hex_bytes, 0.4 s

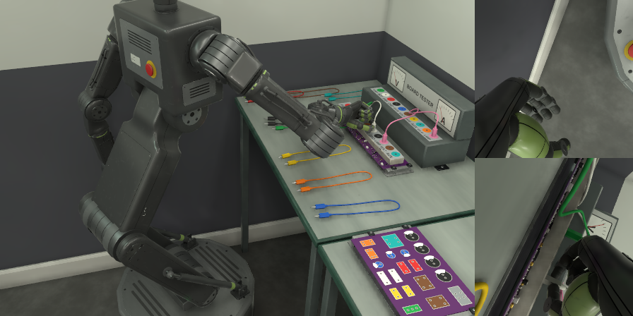R 448 813 1401, 91 29 -29, 31 0 95, 0, tips 16 35 107, 18 56 109, 7 45 63, -10 43 56, -22 42 50. L -523 1230 1412, -33 65 -68, 6 -71 -71, 36, tips 15 -21 124, 21 -72 126, 4 -73 125, -12 -73 122, -27 -75 109. Base. Camera 1668, 0 55 83, 100 1 0

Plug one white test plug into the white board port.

8067FB8048057FF7E5FFF7F47FE7F48008008008008008008008008008008008008008008008008008009E4800800800800800800800800800800800800800800800800800800
